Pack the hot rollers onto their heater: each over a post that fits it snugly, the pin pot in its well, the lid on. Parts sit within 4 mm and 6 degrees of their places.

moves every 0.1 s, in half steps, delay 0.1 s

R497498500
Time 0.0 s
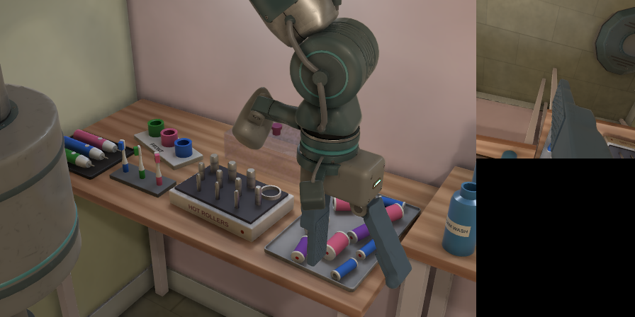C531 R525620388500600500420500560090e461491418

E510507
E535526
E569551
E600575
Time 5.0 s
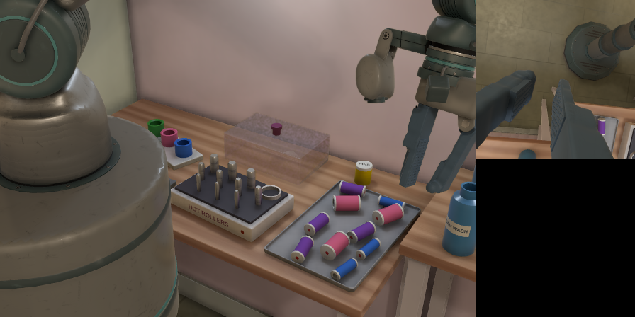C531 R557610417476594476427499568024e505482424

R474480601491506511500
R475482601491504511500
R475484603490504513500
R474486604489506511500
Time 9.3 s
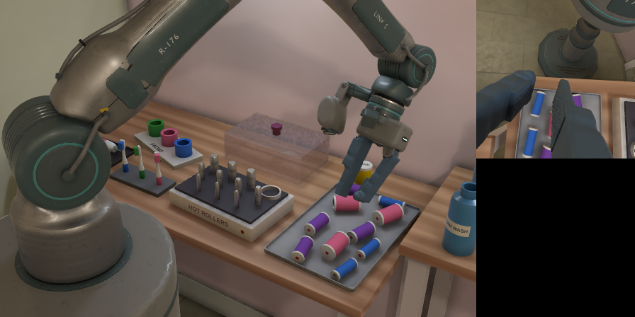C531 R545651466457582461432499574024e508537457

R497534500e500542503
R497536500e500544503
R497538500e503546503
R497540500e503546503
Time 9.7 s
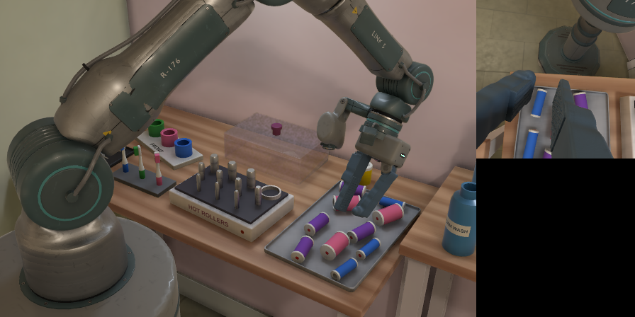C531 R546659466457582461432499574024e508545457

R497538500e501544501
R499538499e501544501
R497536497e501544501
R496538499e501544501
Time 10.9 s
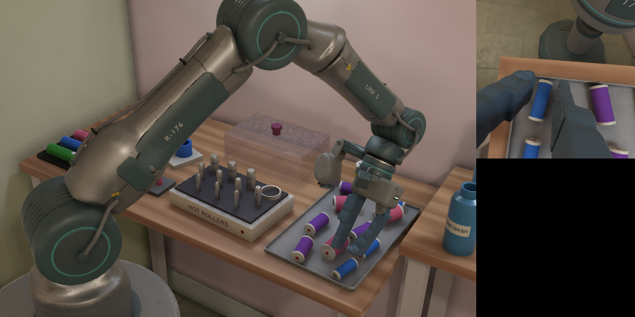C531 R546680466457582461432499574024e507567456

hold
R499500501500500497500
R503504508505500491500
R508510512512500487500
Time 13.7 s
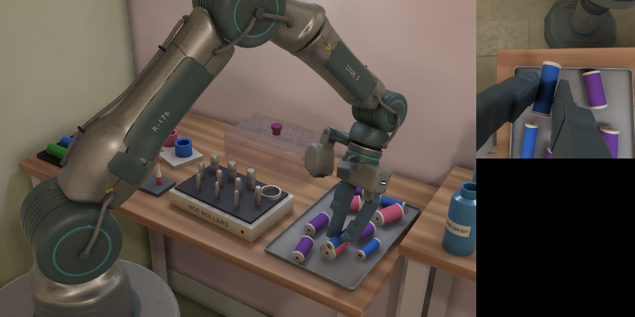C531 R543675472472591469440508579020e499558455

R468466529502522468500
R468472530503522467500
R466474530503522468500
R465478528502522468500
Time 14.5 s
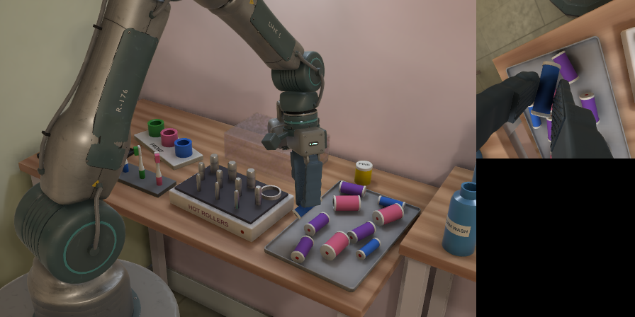C531 R530665484509596475476527593020e473541451

R467486527504522468500
R468488528502522468500
R467488527501522468500
R469488527502522468500
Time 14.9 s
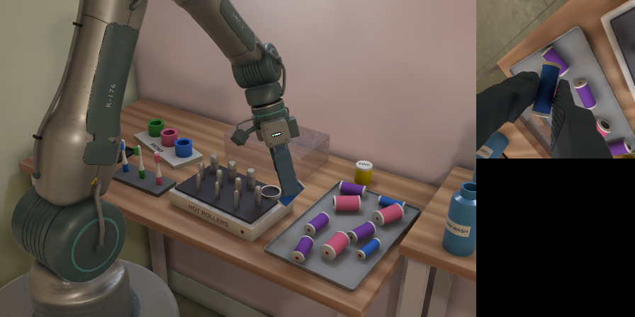C531 R524663490528592473498528596020e464538452

R468488526503522468500
R467490525501522466500
R466492526502522466500
R467492525503522468500
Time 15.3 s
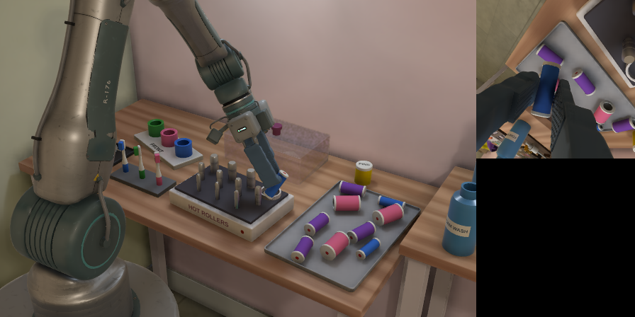C531 R517661496544584468520525595020e457538457

R468492525503522468500
R467494525502522467500
R466496525502520467500
R467498524502522467500
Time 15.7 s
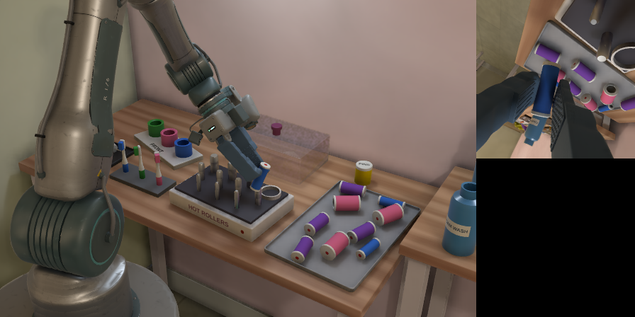C531 R510660501557572461540517590020e453541465

R467500522501522468500
R466502523501522468500
R466504522501520469500
R471506518502518474500
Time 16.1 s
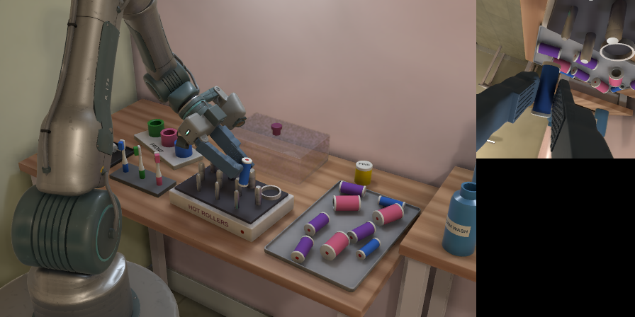C531 R502660507566558452556504583020e449548478

R480506513501514480500
R491504505
R497500500500502497500
hold
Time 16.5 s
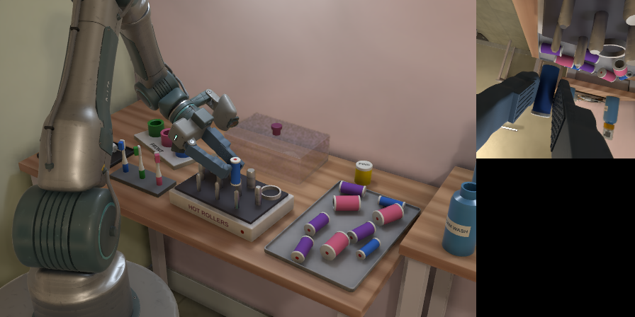C531 R499662510569550447563497578020e446554486

R500498497
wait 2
R502498496
R503498494
hold
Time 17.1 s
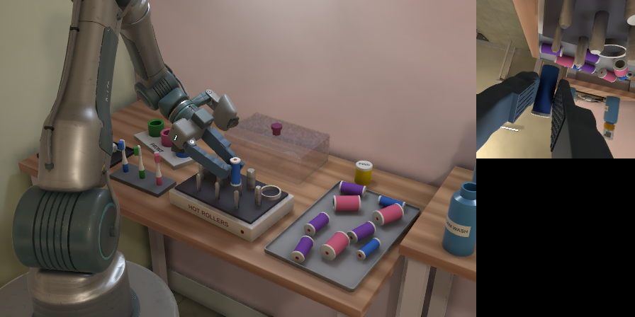C531 R499662509568550447563497578020e446554486

hold
hold
R502506496501500499500
R502514496
R502518496
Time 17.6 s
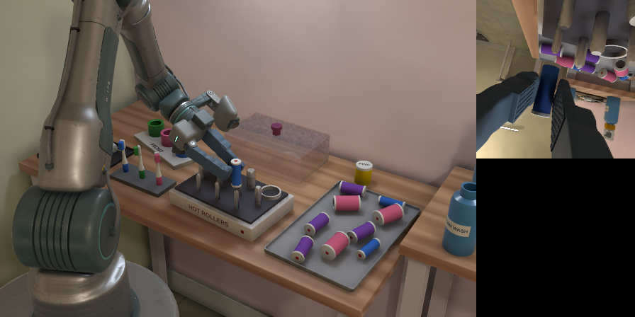C531 R499663509569550447563496578020e447555487

R501518499
R500518497
R500518497
R500524497
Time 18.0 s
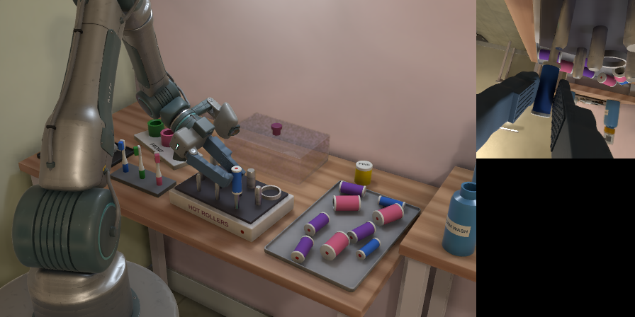C531 R499667509569549447563496578020e447557489

R501534499
R503538497
R503536497
R502526496
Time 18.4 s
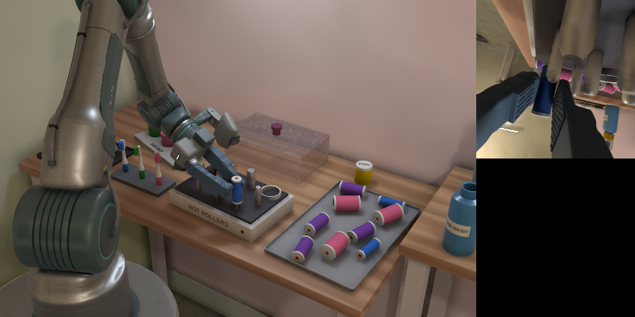C531 R499674509569549447563496578020e447561493

R500518497
hold
hold
hold
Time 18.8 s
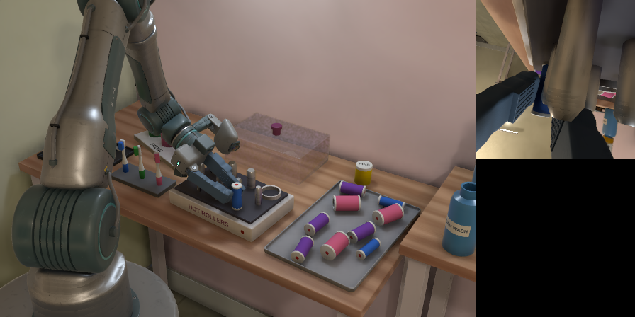C531 R499677509569549447563496578020e448563495

R500498497500500500500
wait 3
R500498497501500501510
R502500496501500501508
hold
hold
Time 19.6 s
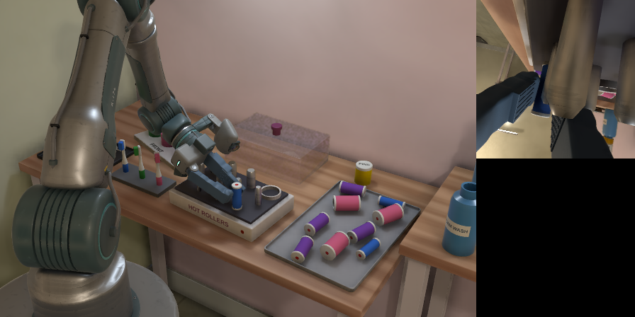C531 R499677509569550447563496578028e448563495

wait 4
R501498499
R503496500
R498488504
R488472511
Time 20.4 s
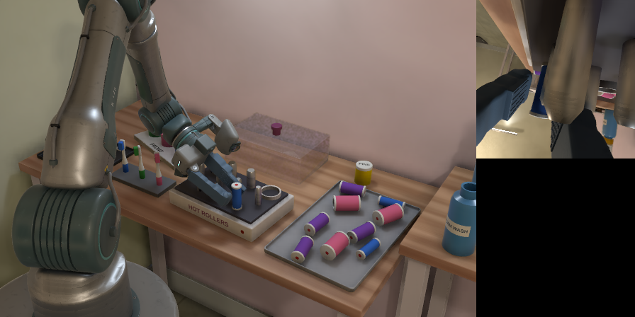C531 R500677509569550447563496578028e448563495

R484452512501498501500
R498430507501494501500
R523424498501490507520
R548434494501482513500
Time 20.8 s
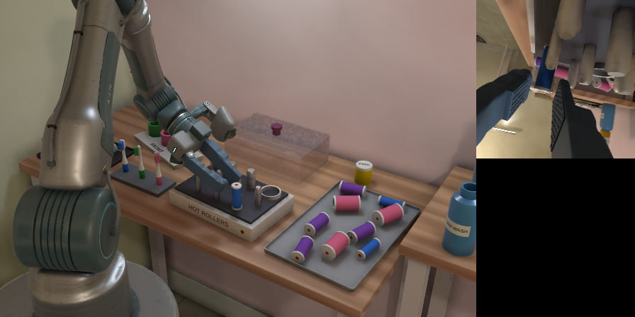C531 R498668512569550449561496579028e446557490

R567452497501474517500
R574472496501468519500
R575490497501468521500
R573502495501468520500
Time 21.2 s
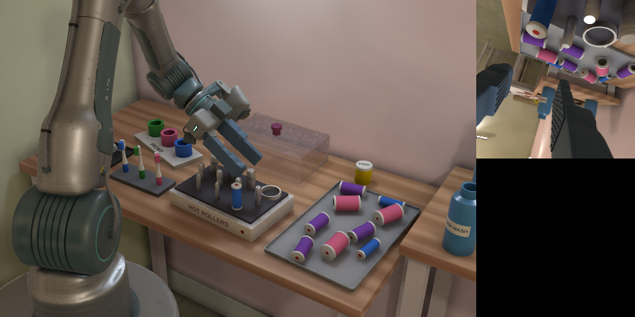C531 R510658511571559461547502588048e450547476

R574510496501468519500
R572514496502468520500
R573518496501468520500
R572522495502468520500
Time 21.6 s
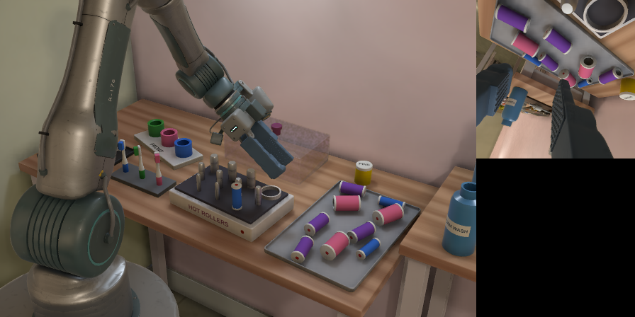C531 R526660511568570477525507597048e457543468

R572526496502468520500
R572528496501468520500
R570530496502468520500
R566530496503468520500
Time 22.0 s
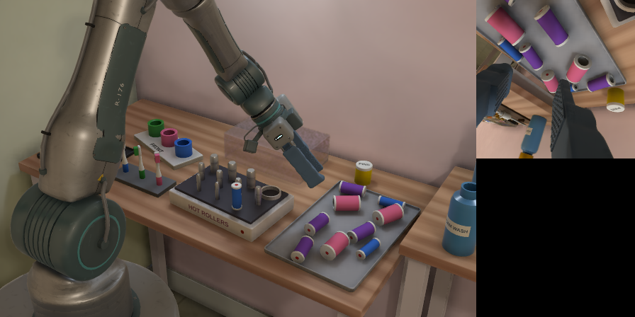C531 R542665510560579493500509600048e466543463

R561530495502470518500
R554528495501474516500
R548524498501478515500
R542520499501482513500
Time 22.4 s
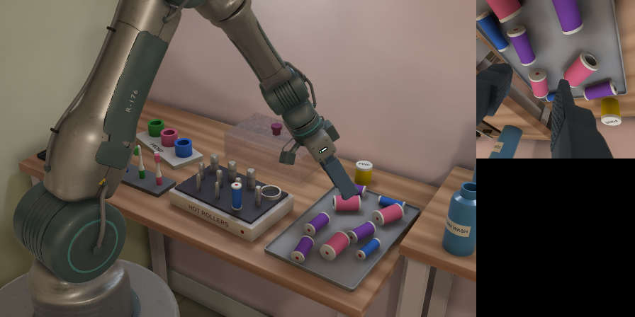C531 R555672510549587505478506597048e477546460

R536518498501482511500
R535518497501482509500
R533520497501482509500
R533520498500484511500
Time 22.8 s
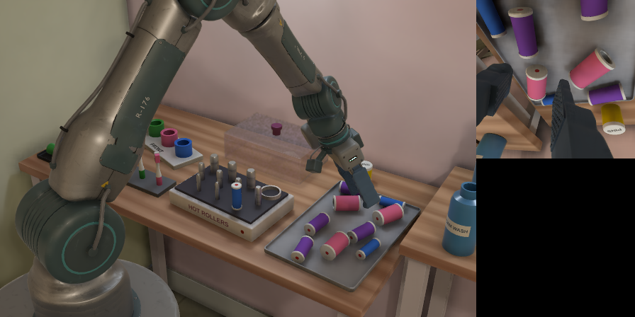C531 R564677510540591512465503594048e486550459

R531518498500484511500
R528516497500486509500
R519512498500490504500
R507504499499494502500
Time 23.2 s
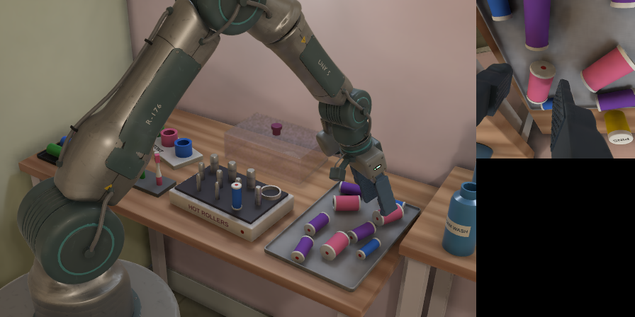C531 R571682509532594516455500589048e493555459

hold
hold
hold
hold
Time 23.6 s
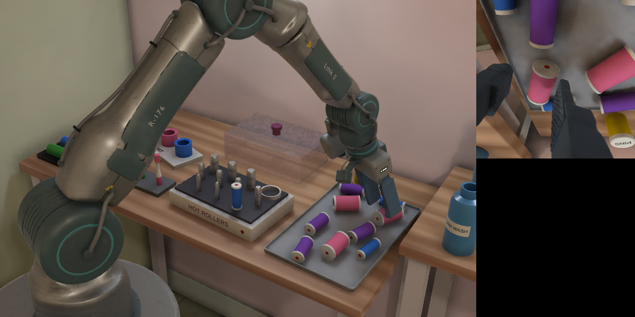C531 R572682509530594516452500588048e495557459

hold
R495496502
hold
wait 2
R497508501
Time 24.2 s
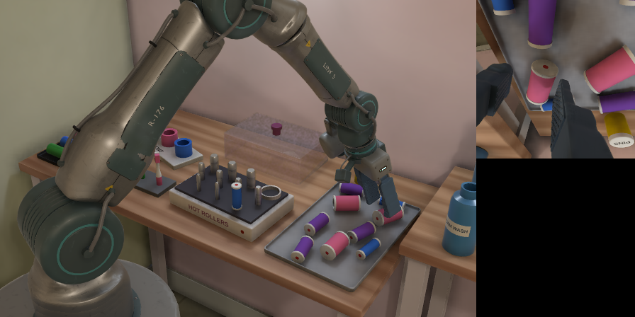C531 R572682509530594516453500588048e494556459

R496520500
R496530500
R498534499
R498530499
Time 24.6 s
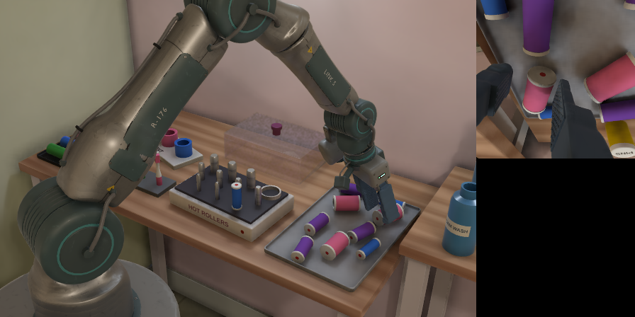C531 R572687509530594516452500588048e496558460

R498522499
R496512500
R497506501
hold
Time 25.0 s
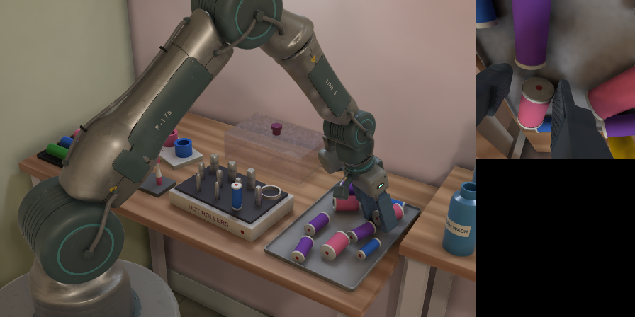C531 R572692509530594516453500588048e498561462

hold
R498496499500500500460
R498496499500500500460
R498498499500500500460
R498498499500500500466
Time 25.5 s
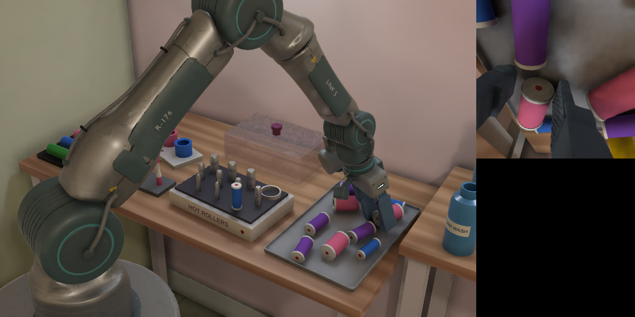C531 R572692509530594516453500588034e499561462

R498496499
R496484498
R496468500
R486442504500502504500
